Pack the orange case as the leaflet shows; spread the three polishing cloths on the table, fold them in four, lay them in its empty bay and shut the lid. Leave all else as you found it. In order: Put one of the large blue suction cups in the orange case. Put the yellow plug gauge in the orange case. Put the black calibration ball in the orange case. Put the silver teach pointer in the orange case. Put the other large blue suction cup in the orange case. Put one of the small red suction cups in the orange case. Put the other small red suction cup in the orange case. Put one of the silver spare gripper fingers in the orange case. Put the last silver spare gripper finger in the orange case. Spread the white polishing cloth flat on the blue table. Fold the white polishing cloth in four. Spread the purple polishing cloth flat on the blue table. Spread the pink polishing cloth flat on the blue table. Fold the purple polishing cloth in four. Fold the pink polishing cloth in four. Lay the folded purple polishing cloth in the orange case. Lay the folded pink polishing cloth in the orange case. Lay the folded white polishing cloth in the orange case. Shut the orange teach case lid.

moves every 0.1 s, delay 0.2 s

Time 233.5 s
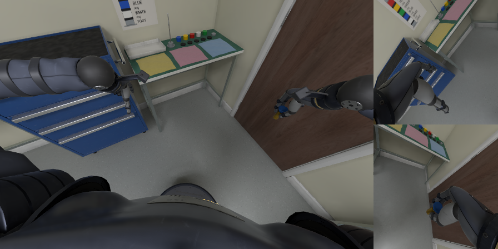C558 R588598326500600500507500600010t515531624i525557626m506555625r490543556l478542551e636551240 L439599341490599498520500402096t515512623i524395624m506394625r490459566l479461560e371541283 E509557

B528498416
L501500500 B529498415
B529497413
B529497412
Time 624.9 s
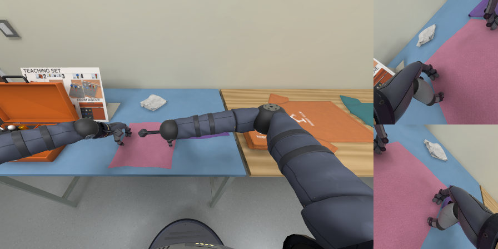C546 R477632348500600501489499599044t515518624i524576626m507576625r490540566l479539560e560570321 L418632349500600501485501401043t515482624i524424625m506424626r490460566l479461559e366557265 E497546

Lm500500499
L500503500499500500500
hold
Rt500503500i500498500m500499500 Lt500498500i500501500m500501500r500500499
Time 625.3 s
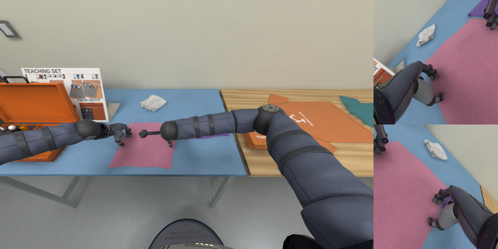C546 R477633349500600501489499599044t515518624i524576626m507576625r490540566l479539560e560570321 L418633350500600501485501401043t515482624i524424625m506424625r490460567l479461559e366558266 E497546

Rt501509499i499495499m500496499r501501498l500500498 Lt501492500i499504500m500504500r500500498l500500499
Rt501514498i499493499m499493499r501500497l501500497 Lt501487498i499506499m500506499r500500497l500500497
Rt501514498i499493499m499493499 L500502500t501486498i499506499m500507499r500500497
R500502500t501511498i500494499m500494499r500500497l501501497 Lt501488498i500506499m500506499r500500497l501500497
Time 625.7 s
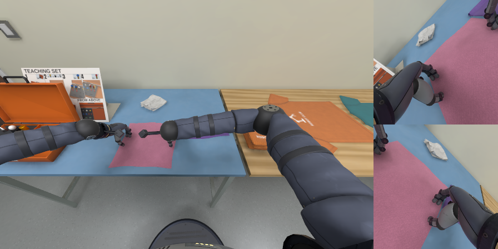C546 R477633348500600501489499599037t515522624i523573625m507574625r490540565l478539559e560570321 L418633350500600501485501401038t515479624i523426625m506426625r490460565l479461559e366557267 E497546

Rt500505499m500496499r500500497 Li500505500m500505499r500500497
Rt500500501i500498500m500498500l500500498 Lt500499500m500503500r500500497l501499498
Rt499497502r500500497l500500498 Lt499502501r500500497l500500498
Rt499496501i500500501r500500498 Lt499503501m500500501r500500499
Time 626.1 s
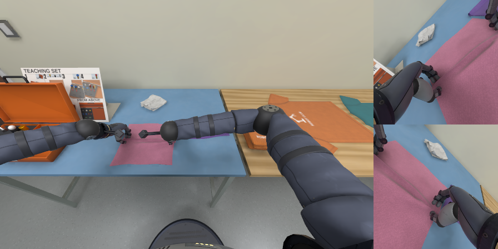C546 R477633348500600501489499599018t516534622i523566624m506567624r491540561l479540555e560570321 L418633350500600501485501401017t516465622i523433624m506434623r490460562l479460555e366557266 E497546

Rt499494501i500501501m500501501r500500502l500500501 Lt499505502i500499501m500498501r500500502l500501502
Rt499493501r499500504l500498503 Lt499507502m500498501r499498505l500501506
Ri501502501l500499505 Lt499507502i501499501r499499505
Rt500499501i500501500r500500504 Lt500501500r500500504
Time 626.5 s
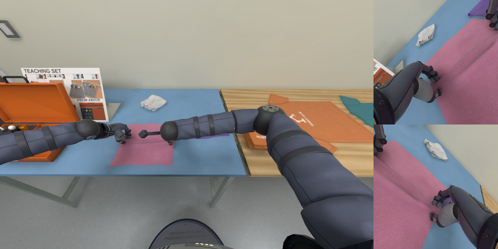C546 R477633348500600501489499599022t515530623i523566625m506567625r491540561l479540555e560570321 L418633350500600501485501401021t515469623i523433625m506434624r490460561l479461555e366557267 E497546

Rt501505499i500498499m500498499r500501501l500501501 Lt501494499i500502500m500503500r500501500l500499500
Rt501511498i500495499m500495499r500501498l501501498 Lt501488497i499505499m500505499r500500497l501500497
Rt501512497i500494499m500494498r500500497 Lt501487496i499506498m500506498
Rr500500497l501501497 Lt500492498i499505499r500500497l501499497
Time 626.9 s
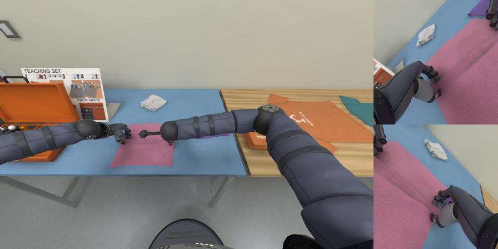C546 R477633348500600501489499599020t515531623i523566624m506567624r490540565l478539558e560570321 L418633350500600501485501401020t516468623i524433625m506434625r490460565l478461559e366557267 E497546

Rm500497499r500500497 Lt499511503i501498501m500497501r500500502l500500502
Rt500499501m500500501l500500498 Li501496502r500500502l500500503
Rt499495502i500501501r500500497l500500498 Li501495502r500499503
Rt499494502m500502501l500500498 Lt500506501i500496501r500500502
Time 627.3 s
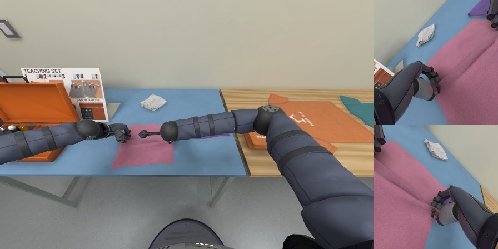C546 R477633348500600501489499599005t516541621i523561624m506561623r490541561l479540555e560570321 L418633349500600501485501401012t515464623i523437624m506437624r490460563l479461557e366557267 E497546

Rm500501501r500501499l500501499 Lt500505501i500496501
Rt500497501r500501501l500500501
Rt500497501r500501502
Rm500501501r500500503l500499502 Lt499503500
Rl501499502 Lt499503500
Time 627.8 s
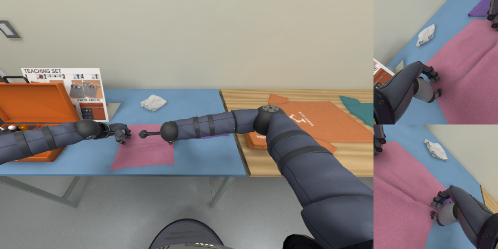C546 R477633348500600501489499599011t515536623i523561624m506563624r490541559l479541553e560570321 L418633350500600501485501401022t515471624i524434626m506434625r490460566l479461559e366557267 E497546

Ri500502501r500499502l501500502
Rt500501500i500499500m500499500r500500502 L499501500t499504500i500497500m500499500
Rt501506499i500497499m500497499r499500500 L499497500
Rt501511497i499495498m500495498r500500497l500500498 L499494499t500508501i500492500m500495501
Rt501510497i499495499r500500497 L500493496501500500500t500503500i500495499
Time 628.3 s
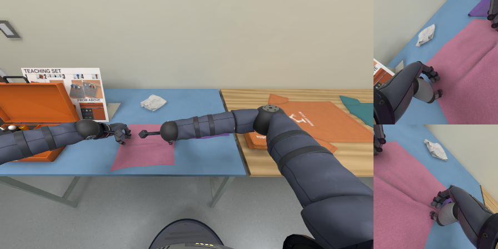C546 R477633348500600501489499599013t515535623i523562625m506562625r490541563l479540556e560570321 L418633349500600501485501401025t515473624i524433626m506434625r490460566l479461559e366557266 E497546

Rm500497499r500500497l500500498 L500495493t501505500i500495499m500493500
Rr500501497l500501498 L499498493501500500500t501502500i500498500
Rt500505498i500497499m500497499l500501498 L500500495t500504500i500497501m500494500
Rr500501498l500501498 L500503497i500498500
